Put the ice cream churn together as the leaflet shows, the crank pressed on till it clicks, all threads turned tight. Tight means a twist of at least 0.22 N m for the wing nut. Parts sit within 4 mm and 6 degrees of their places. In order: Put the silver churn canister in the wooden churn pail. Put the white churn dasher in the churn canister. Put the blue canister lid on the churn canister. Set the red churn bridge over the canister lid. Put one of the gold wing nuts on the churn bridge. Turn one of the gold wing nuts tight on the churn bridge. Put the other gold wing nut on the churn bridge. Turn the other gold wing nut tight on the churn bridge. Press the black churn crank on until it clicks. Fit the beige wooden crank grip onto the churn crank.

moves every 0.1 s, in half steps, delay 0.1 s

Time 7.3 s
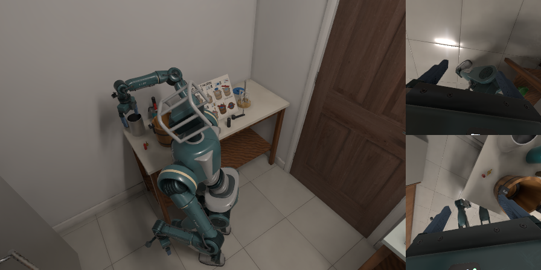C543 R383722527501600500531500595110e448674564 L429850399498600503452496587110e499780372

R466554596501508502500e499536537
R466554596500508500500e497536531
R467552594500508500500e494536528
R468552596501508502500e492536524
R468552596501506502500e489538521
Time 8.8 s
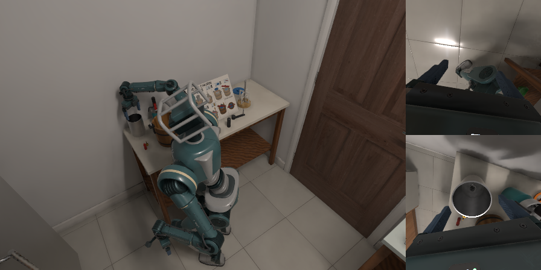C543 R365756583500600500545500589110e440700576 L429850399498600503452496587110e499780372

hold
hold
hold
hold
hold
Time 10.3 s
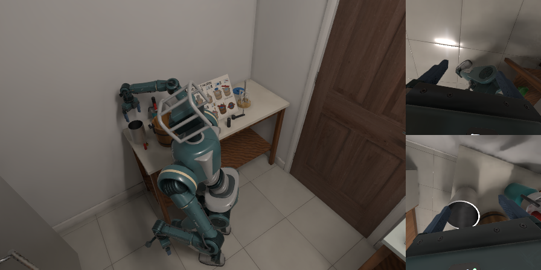C543 R368756573499600500545500589110e443697578 L429850399498600503452496587110e499780372

R521498432
R514500452e505484496
R509502477500500500500
R503500492
R500500500
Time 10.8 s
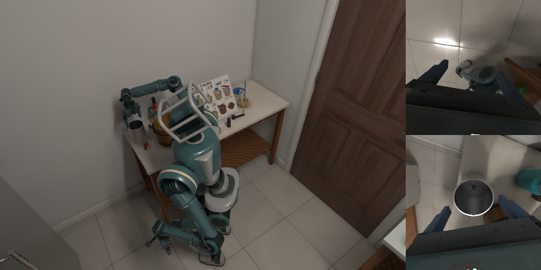C543 R371755562500600500545500589110e445694577 L429850399498600503452496587110e498780372

hold
R500504500
R501520502
R499536503
R499544503
R500542500
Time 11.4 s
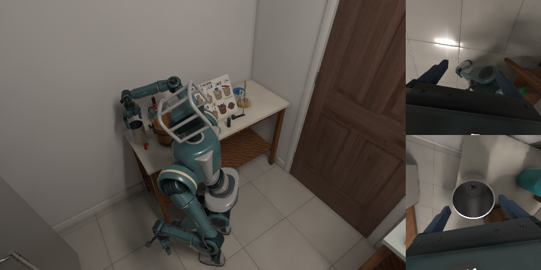C543 R371761562500600500545500589110e444697578 L429850399498600503452496587110e498780372

R500536500
R500526500
R500514500
hold
hold
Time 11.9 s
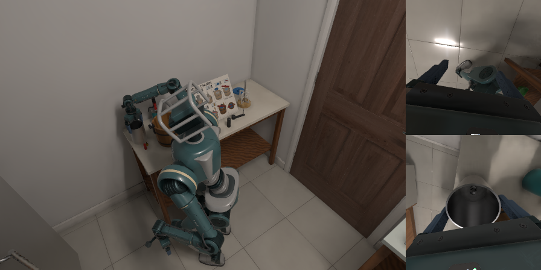C543 R371768562500600500545500589110e444699579 L429850399498600503452496587110e499780372

R500498500500500500460
R500498500500500500460
R500500500500500500460
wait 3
R500500500500500500460
R500500500500500500490
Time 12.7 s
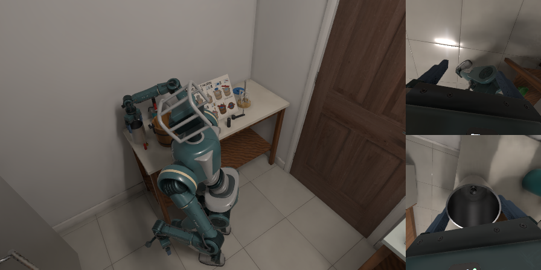C543 R371768562500600500545500589104e444699579 L429850399498600503452496587110e498780372

R500500500500500500490
R500500500500500500490
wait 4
R500474500
R500444500
R499408498e508464488
R500384500e508456482
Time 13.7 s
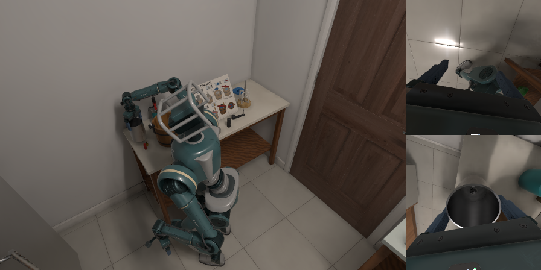C543 R371757562501600500545500589104e445695578 L429850399498600503452496587110e498780372

R500372500e507454478
R502370499e503454473
R504370500e499456468
R513376499500498500500e501460470
R540388500e525460488
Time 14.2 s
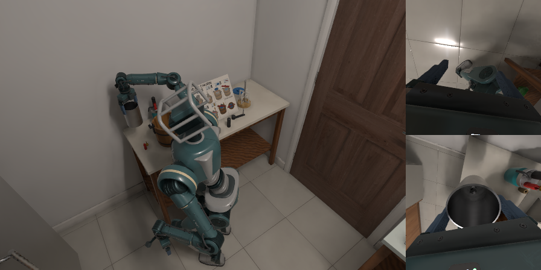C543 R372722562501600500545500589104e445683570 L429850399498600503452496587110e499780372

R573408500e556464513
R602444504498500501500e587480542
R619476504e603498557
R625496504e606514558
R627500501500498500500e603526553
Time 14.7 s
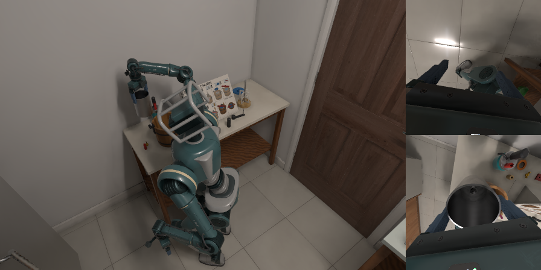C543 R400709563500600500544500590104e469680581 L429850399498600503452496587110e499780372

R622502501e592536546
R614504502e581542540
R577514501e555536526
R540524500
R515518499
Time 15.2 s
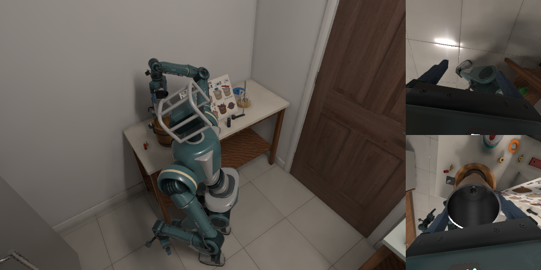C543 R424712563500600500543500590104e487689590 L429850399498600503452496587110e499780372

hold
R500498500
hold
R500500500
R500516500
R500538500
R500560500
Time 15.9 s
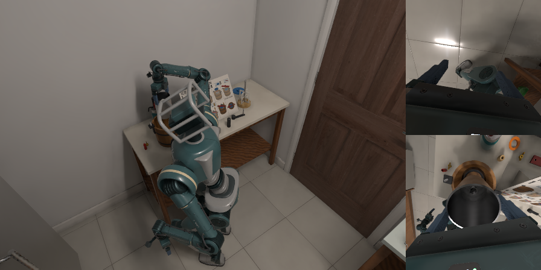C543 R425715563500600500543500590104e488692591 L429850399498600503452496587110e499780372

R499576498
R500590500e512538515
R500596500
R500598500
R500594500
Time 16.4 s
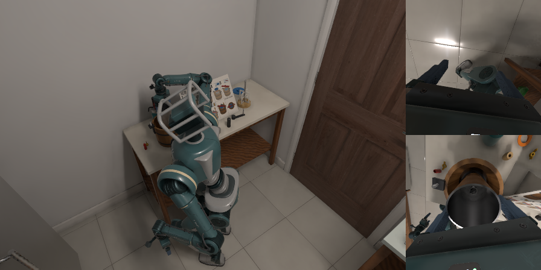C543 R425739563500600500543500590104e491704595 L429850399498600503452496587110e498780372

R500582500
R500568500
R500548500
R500534500
R501526497
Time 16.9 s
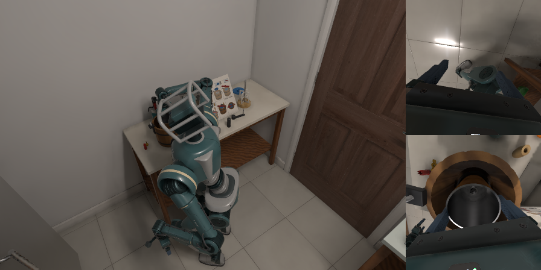C543 R425759563500600499543501590104e492711597 L429850399498600503452496587110e498780372

R499524498500500500510
R500514500
hold
hold
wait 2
R500480500
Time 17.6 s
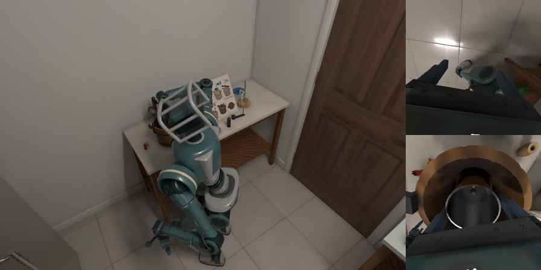C543 R425763563500600499543501590110e492712597 L429850399498600503452496587110e498780372

R500460500
R500436500
R500420500
R500414500
R502420499
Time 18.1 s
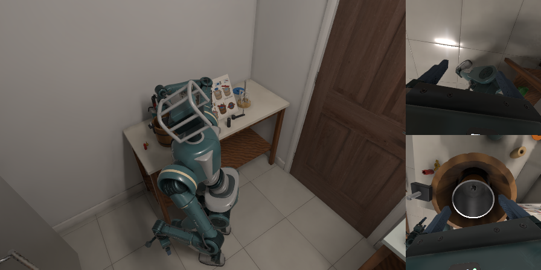C543 R425747563500600499543501590110e491707596 L429850399498600503452496587110e498780372

R502438499
R500460500
R498482501
R500494500
hold
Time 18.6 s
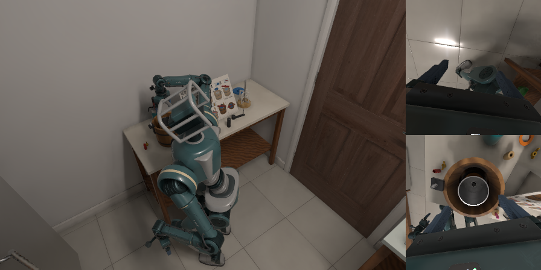C543 R425735563500600499543501590110e489703595 L429850399498600503452496587110e498780372

hold
hold
B498498498
B495494493
B491490488
B488486484
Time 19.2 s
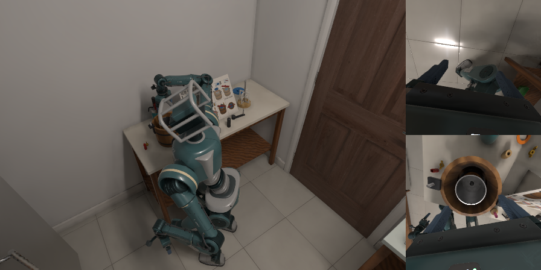C543 R429735566500600500545500589110e494703597 L430850402498600503453496588110e499780373

B486482480
B483478476
B479475473
B476473469
B474471466
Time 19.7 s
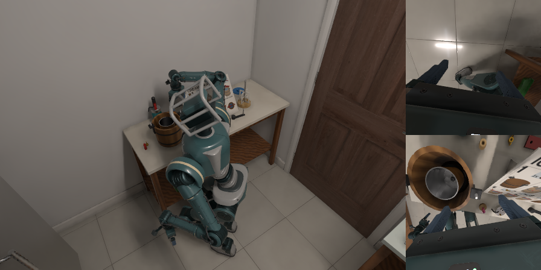C543 R453735579500600500553500585110e521703604 L438850416499600504462496592110e504780381

B473468463
B471466461
B470465460
B469464458
B469464458
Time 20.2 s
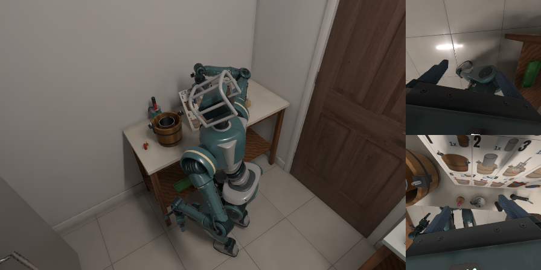C543 R492735596500600500566501576110e563703611 L453850438499600504476496597110e512780393

B469464458
B469464459
B469465460
B471466461
B473468463
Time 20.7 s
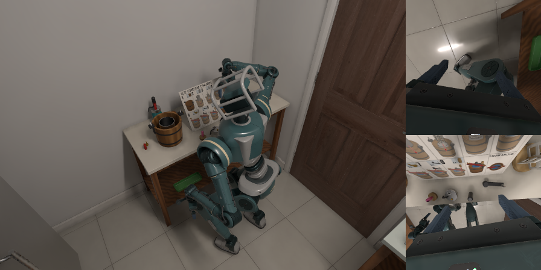C543 R535735608500600500577501564110e607703611 L471850457500600504492496600110e523780403

B475470466
B477473469
B480476473
B482479476
B485483480
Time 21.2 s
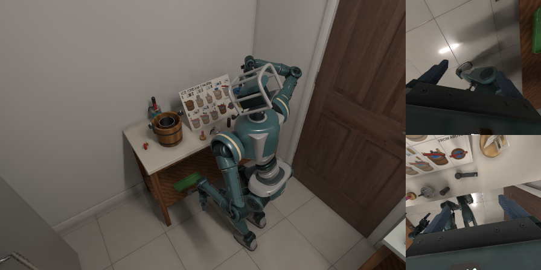C543 R567735612500600500583501555110e639703606 L487850469500600504503496600110e532780410

B488486484
B492490488
B495494493
hold
hold
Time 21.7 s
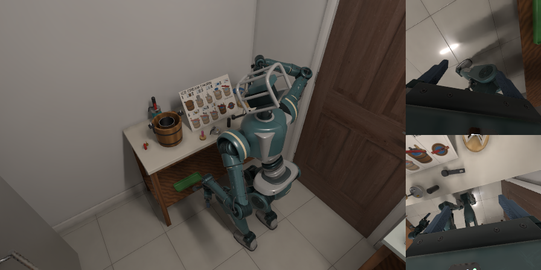C543 R578735612500600500586501552110e650703604 L492850473500600504507496600110e535780412

hold
hold
R500500504500500500460
R493498522500506500460
R487496545500512500460
